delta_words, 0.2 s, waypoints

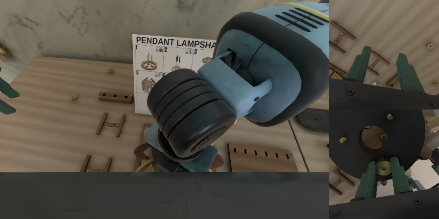R 24 340 81, -1 100 0, 83 0 -56, 22. L -382 287 211, 0 100 -1, -35 1 94, 42. Base. Head 0 57. Camera 532, 0 84 54, 100 0 0

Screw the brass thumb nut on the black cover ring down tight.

R up 1 tipaway 0 open 14 L right 9 down 5 away 11 tipaway 2 ccw 3 B500500500
